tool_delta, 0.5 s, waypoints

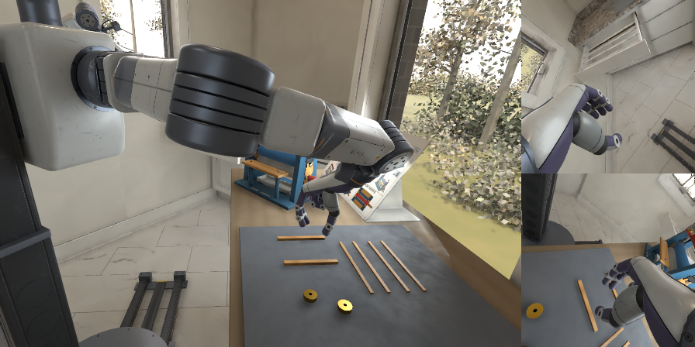R 133 307 518, 0 100 0, -73 0 68, 38, tips 15 20 124, 24 73 125, 6 73 125, -10 40 66, -22 39 60. L -571 38 1178, 0 100 0, -28 0 -96, 42, tips 15 -18 125, 21 -75 125, 4 -76 125, -12 -76 122, -27 -78 109. Base. Camera 1258, 2 35 94, 100 -4 0

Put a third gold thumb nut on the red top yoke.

R582444563500500457499t500500500i500500500m500500500r500500500l500500500 L500500501500500500501t500501500i500501501r500500500 B500500500
